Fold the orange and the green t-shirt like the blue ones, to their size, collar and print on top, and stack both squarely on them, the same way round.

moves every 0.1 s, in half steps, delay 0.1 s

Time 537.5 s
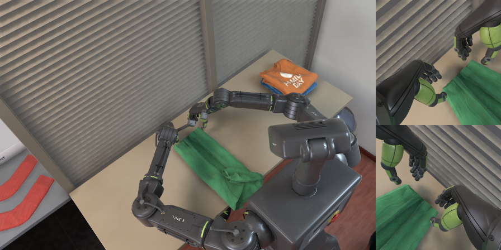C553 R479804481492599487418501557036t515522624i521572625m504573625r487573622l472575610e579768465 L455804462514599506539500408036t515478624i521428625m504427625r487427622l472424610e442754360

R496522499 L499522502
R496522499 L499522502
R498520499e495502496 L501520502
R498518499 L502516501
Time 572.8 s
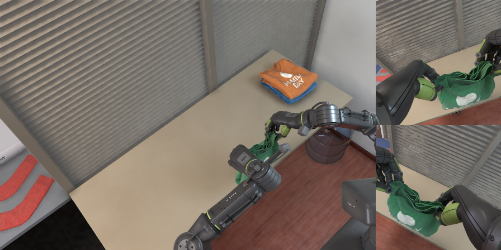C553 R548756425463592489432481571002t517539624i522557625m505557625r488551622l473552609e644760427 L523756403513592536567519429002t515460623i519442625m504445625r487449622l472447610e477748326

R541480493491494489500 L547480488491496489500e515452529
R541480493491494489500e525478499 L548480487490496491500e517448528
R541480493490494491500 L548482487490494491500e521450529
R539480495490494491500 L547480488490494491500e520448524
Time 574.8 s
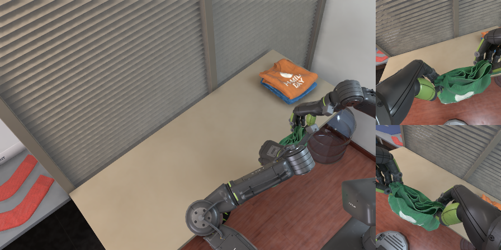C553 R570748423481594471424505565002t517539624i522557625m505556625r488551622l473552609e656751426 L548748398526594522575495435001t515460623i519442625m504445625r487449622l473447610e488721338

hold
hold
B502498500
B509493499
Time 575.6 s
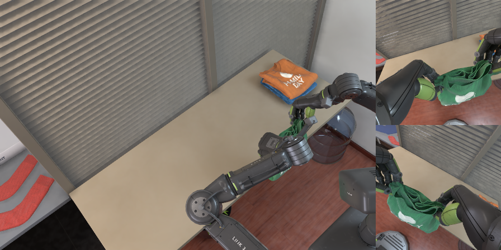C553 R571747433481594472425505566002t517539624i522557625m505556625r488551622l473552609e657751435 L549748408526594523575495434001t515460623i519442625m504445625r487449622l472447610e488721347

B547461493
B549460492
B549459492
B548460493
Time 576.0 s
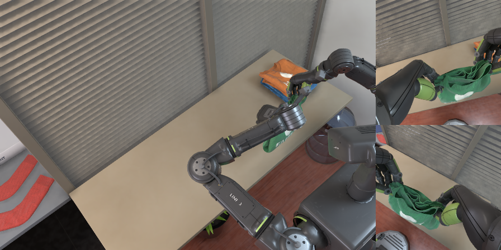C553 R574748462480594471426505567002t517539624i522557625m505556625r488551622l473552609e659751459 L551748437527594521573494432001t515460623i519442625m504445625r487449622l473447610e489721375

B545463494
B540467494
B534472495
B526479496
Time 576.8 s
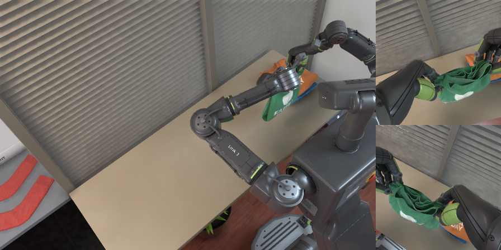C553 R578748495480594472428505569002t517539624i522557625m505556625r488551622l473552609e664750493 L555748471527594521572495430001t515460623i519442625m504445625r487449622l473447610e491721414

B513474489
B519463486
B523454483
B525449481
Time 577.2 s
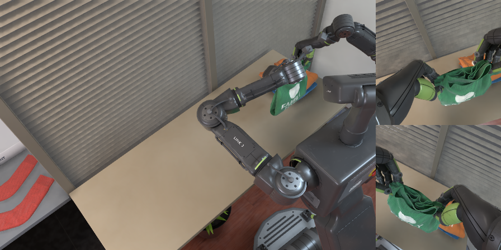C553 R588747506479594473430505572002t517539624i522557625m505556625r488551622l473552609e673751501 L564748483528594520569495428001t515460623i519442625m504445625r487449622l472447610e498721427

B526448480
B525450480
B523455481
B519462484
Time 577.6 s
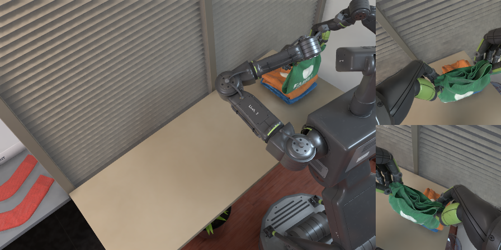C553 R606748527477594473434505575002t516539624i522557625m505556625r488551622l473552609e691751518 L581748506529594518565495424001t515460623i519442625m504445625r487449622l473447610e513721454

B515470488
B510481493
B504492497
hold
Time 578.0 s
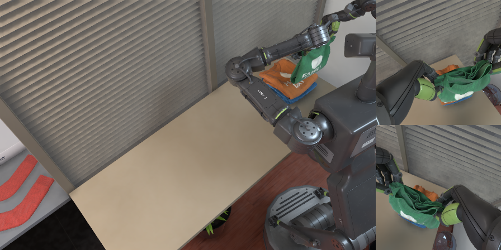C553 R619748540476594474437505578002t516539624i522557625m505556625r488551622l473552609e703751528 L593748520529594517562495422001t515460623i519442625m504445625r487449622l473447610e522721470

hold
hold
hold
hold
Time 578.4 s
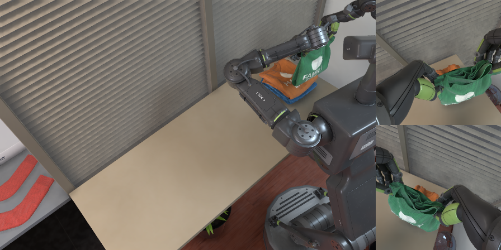C553 R618747538477594475437505578002t516539624i522557625m505556625r488551622l473552609e703751528 L592748518530594518562495422001t515460623i519442625m504445625r487449622l472447610e522721470

hold
hold
hold
hold
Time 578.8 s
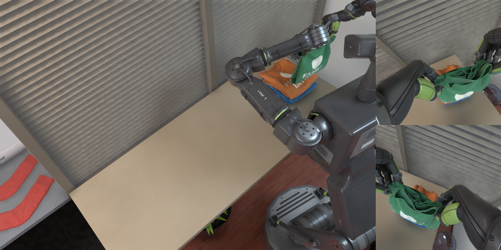C553 R619748540476594474437505578002t516539624i522557625m505556625r488551622l473552609e704751528 L593748519529594517562495422001t515460623i519442625m504445625r487449622l472447610e523721471

hold
hold
hold
R501498498 L501498498
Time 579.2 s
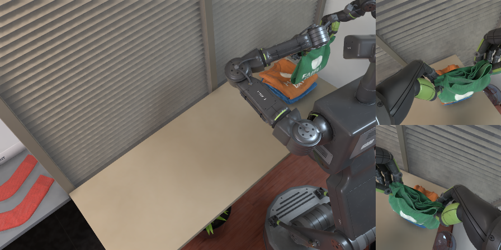C553 R619748539476594475437505578002t516539624i522557625m505556625r488551622l473552609e704751528 L593748519530594517562495422001t515460623i519442625m504445625r487449622l472447610e523721471

hold
hold
hold
hold
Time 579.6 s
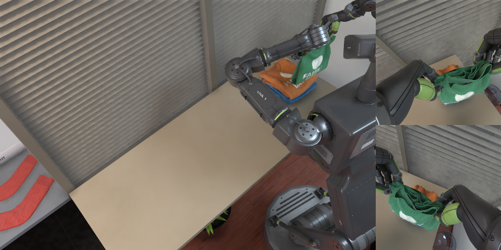C553 R619748539476594474437505578002t516539624i522557625m505556625r488551622l473552609e704751528 L593748519530594517562495422001t515460623i519442625m504445625r487449622l472447610e523721471

hold
hold
hold
hold
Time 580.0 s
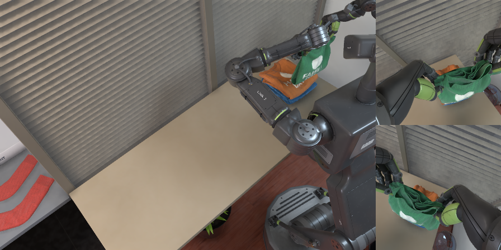C553 R619748539476594474437505578002t516539624i522557625m505556625r488551622l473552609e704751528 L593748519530594517562495422001t515460623i519442625m504445625r487449622l472447610e523721471

hold
hold
hold
hold
hold
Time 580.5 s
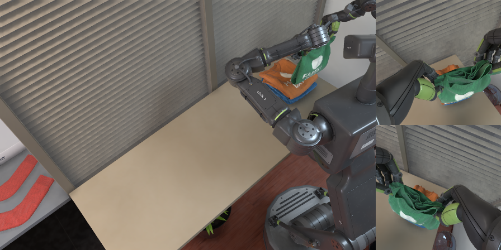C553 R619748539476594474437505578002t516539624i522557625m505556625r488551622l473552609e704751528 L593748519530594517562495422001t515460623i519442625m504445625r487449622l472447610e523721471

hold
R497498497499500498500 L497498497499500498500
R494498500497500497500 L494498498497500497500e492490491
R489504503493500494500 L489504503493500494500e489490488
R486510504490500491500 L486510504490500491500e486498490
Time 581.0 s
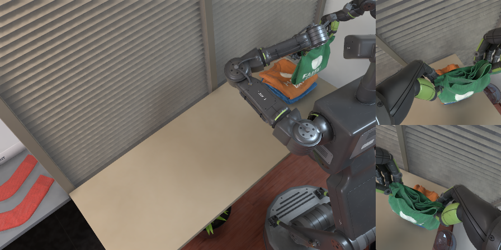C553 R618748540478594473437508578002t516539624i522557625m505556625r488551622l473552609e702751528 L592748519531594515562492422001t515460623i519442625m504445625r487449622l472447610e522720470

R484512504488500490500 L484514506488500490500
R486512506489500488500 L484514506488500490500
R486514506489500488500 L484512506488500490500
R484514504488498490500 L486512504488500490500
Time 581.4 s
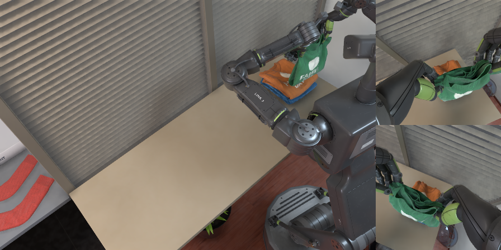C553 R615751541485592464438519576002t516539624i522557625m505556625r488551622l473552609e697751531 L589751521538592507561481423002t515460623i519442625m504445625r487449622l472447610e519722468

R484512504488498490500 L486514504488498490500
R484512504488500490500e481492509 L484514504488498490500
R486514504490500491500e483488508 L484512506489500488500
R486512504490500491500e483488508 L486512504490500491500
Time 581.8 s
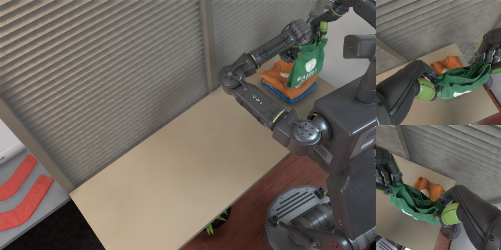C553 R612755543491589456440531574002t516539624i522557625m505556625r488551622l473552609e691750534 L587755522544590499560469426002t515460623i519442625m504445625r487449622l472447610e517726467

R489508503492500491500e486490506 L489510503493500494500
R493504502495500495500e493490504 L494506500495500496500
L497500497497500497500
hold
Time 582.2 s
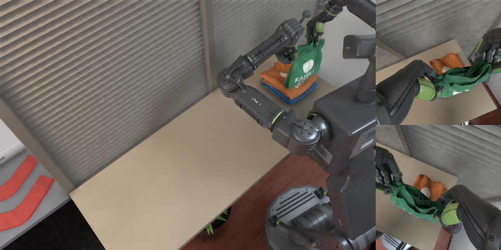C553 R610757544496587451441538571002t516539624i522556625m505556625r488551622l473552609e689748535 L585757523548587494559463428002t515460623i519442625m504445625r487449622l473447610e515729467

hold
hold
L499498498
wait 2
R501498496 L502498494
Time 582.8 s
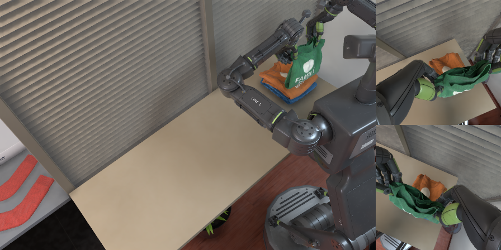C553 R611756544496587451441537572002t516539624i522556625m505556625r488551622l473552609e689748535 L585757523549587494558462428002t515460623i519442625m504445625r487449622l472447610e515729467

R502498492498500499500 L502498492
R505500489 L505500491498500499500
R508500488499500498500 L508500488497500497500
R510500486497500497500 L511502484
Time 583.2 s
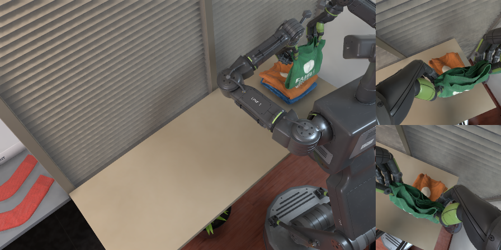C553 R611757543496587450441538571002t516539624i522556625m505556625r488551622l473552609e689748535 L586757522549587493558462428002t515460623i519442625m504445625r487449622l472447610e515729467

R511502484497500497500 L511502482497500497500
R511504482495500496500 L511504482495500496500
R514504481495500495500e514490496 L513506483495500495500
R511504484495500495500e516486496 L511506484495500495500
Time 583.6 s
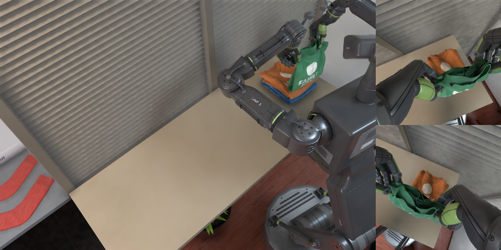C553 R613758541498586449442541570002t516539624i522556625m505556625r488551622l473552609e691748534 L588758520550586491558459429002t515460623i519442625m504445625r487449622l472447610e516730467

R508506486495500496500e511490497 L508506486495500495500
R506508487495500496500 L505506489495500496500l500501500
R505506491495500495500 L505508491495500496500
R502506494495500495500 L502508494495500496500
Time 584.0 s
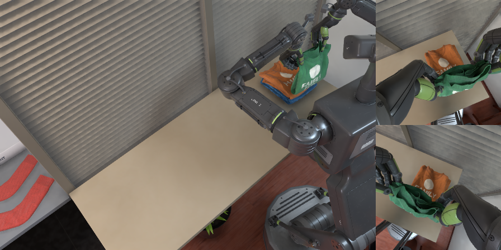C553 R616760538500583445443546569002t516539624i522556625m505556625r488551622l473552609e694746533 L590760517554584488556454431002t515460623i519442625m504445625r487449622l472448610e516732467

R499508498495500496500 L499508496495500495500
R498510499495500496500 L496510499495500495500
R498510499497500497500 L496510501497500497500
R496510501497500497500 L496510501497500497500
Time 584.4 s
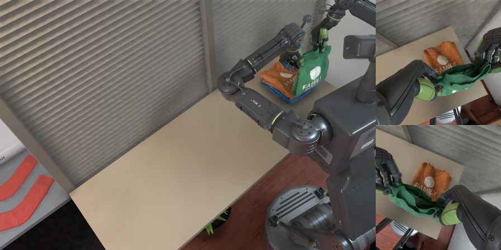C553 R616761537503581442445550567002t516539624i522556625m505556625r488551622l473552609e693747533 L591761516556581485555450433002t515460623i519442625m504445625r487449622l472448610e515734467

R493510502497500497500 L495510503497500497500
R493508504497500497500 L493510504497500497500
R492506506497500497500 L490508505497500497500
R489506509497500497500 L489506509
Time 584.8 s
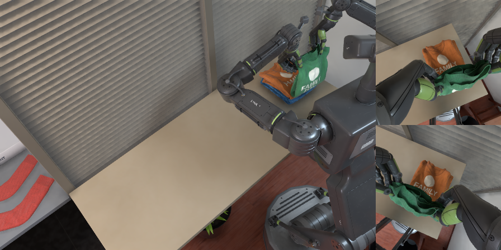C553 R615764539505579439446553565002t516539624i522556625m505556625r488551622l473552609e692748534 L590764518558580482553447434002t515460623i519442625m504445625r487449622l472448610e515736467

R487506511499500498500 L487506511499500498500
R486506513499500498500 L486506513497500497500
R486506513497500497500 L484506512
R484506512497500497500e479494507 L486506513497500497500
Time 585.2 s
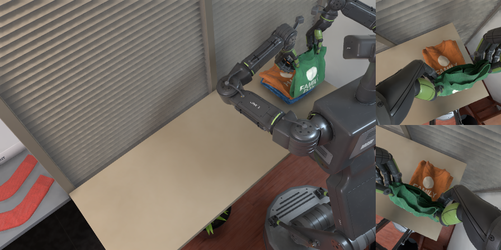C553 R613766542506578438447556564002t516539624i522556625m505556625r488551622l473552609e688749535 L587766521559578481552444436002t515460623i519442625m504445625r487449622l472448610e515738467

R484506512497500495500e479490507 L484508514497500497500
R486506513e482488505 L484506514497500497500
R486506513499500498500e484488506 L486506513
R488504511 L489504509499500498500
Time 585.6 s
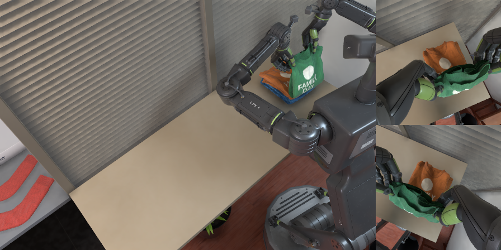C553 R610768545508576436449559563002t516539624i522556625m505556625r488551622l473552609e684747536 L584768524561576478551441437002t515460623i519442625m504445625r487449622l472448610e515739467

R491502508498500499500 L492502506
R493500502 L493500504498498499500
R496500501 L496500501
L499498498500500500500
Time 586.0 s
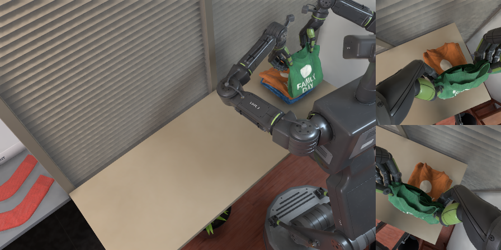C553 R608769547509575435449560562002t516539624i522556625m505556625r488551622l473552609e682746537 L582769527562575478551440438002t515460623i519442625m504445625r487449622l472448610e515740467

hold
hold
L499498498
hold
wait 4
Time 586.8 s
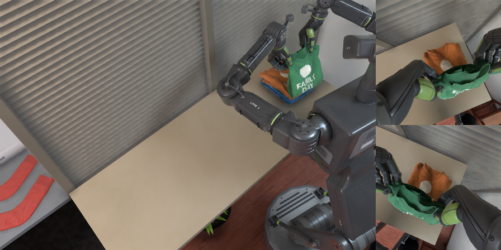C553 R608769548509575435449560562002t516539624i522556625m505556625r488551622l473552609e682746537 L582769527562575478551440438002t515460623i519442625m504445625r487449622l472448610e515740467

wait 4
R497498497499500498500 L498498499
R494500500 L496500501499500498500
R490502505 L493502504
R489504509499500498500 L487506509497500497500
R486508513497500497500 L486508513497500497500
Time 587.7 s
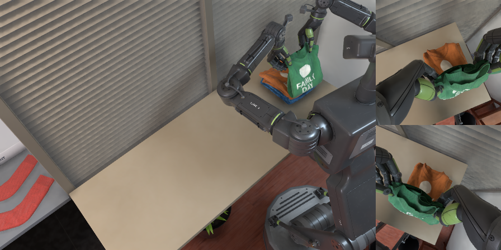C553 R607769549510574434450561561002t516539624i522556625m505556625r488551622l473552609e680746537 L581769528563575477550439439002t515460623i519442625m504445625r487449622l472448610e515741467

R485510515495500496500 L484510514497500497500
R484510514495500496500 L483510516497500497500
R484510514497500497500 L484512514497500497500
R485512515497500495500 L484512514497500497500
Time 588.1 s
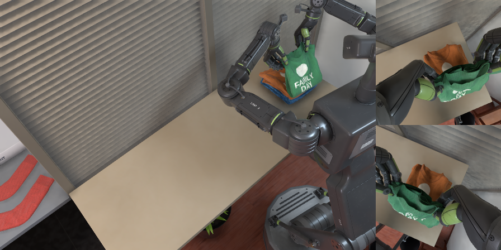C553 R604772552511572431451564559002t516539624i522556625m505556625r488551622l473552609e675746538 L578772532564572475549436441002t515460623i519442625m504445625r487449622l472448610e516742468

R486514513497500495500 L484514512497500497500
R486514513497500497500 L486514513497500497500
R486514513 L486514513497500497500
R487514511499500498500 L486516513497500497500
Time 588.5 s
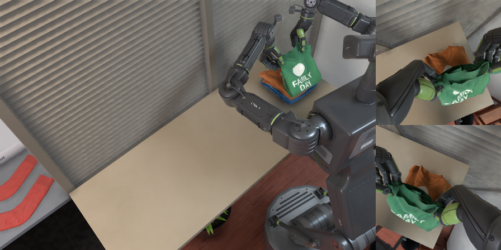C553 R601775556513569429453567557002t516539624i522556625m505556625r488551622l473552609e669747539 L575775535566570473547433442002t515460623i519442625m504445625r487449622l472448610e517744469

R487516511497500497500 L488516511497500497500
R487516511 L488518511
R488518511499500498500 L487518509499498498500e507502506
R489518509499500498500 L487520509497500497500
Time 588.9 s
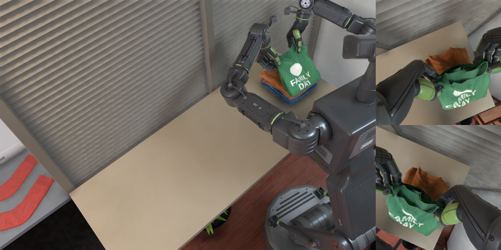C553 R598779559514568428454569556002t516539624i522556625m505556625r488551622l473552609e664747539 L573779539567568471546431444002t515460623i519442625m504445625r487449622l472448610e519745470

R490518507497500497500 L487518509497500497500
R490518505 L491518508
R492514506499500498500 L492514506498500499500
R495510503 L495508503
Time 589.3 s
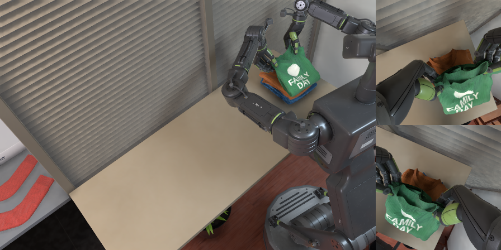C553 R596783562516566426455571554002t516539624i522556625m505556625r488551622l473552609e659748539 L570783541569566469544429446002t515460623i519442625m504445625r487449622l472448610e520747471

R498504499 L496504499
R499500498
hold
hold
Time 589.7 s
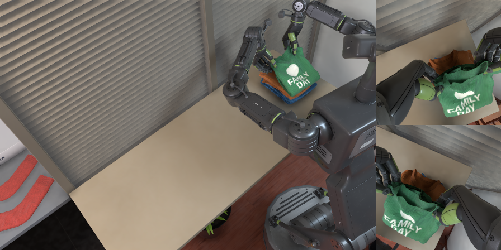C553 R595785563516565426456572554002t516539624i522556625m505556625r488551622l473552609e658748539 L570785542569566469544428446002t515460623i519442625m504445625r487449622l472448610e521747471

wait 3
R499502498498500499500 L499502498
R498506499 L498506499499500498500
R496512501 L498512501
R495516503501500498500 L496516501
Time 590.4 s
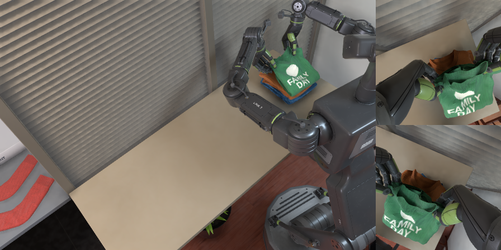C553 R595786563516565426456572553002t516539624i522556625m505556625r488551622l473552609e656748538 L569786542569565468544428447002t515460623i519442625m504445625r487449622l472448610e521748471

R493518502499500498500 L496518501498500499500
R493516504 L496518501
R493518504 L496518501
R495518503499500498500 L496518501501500498500
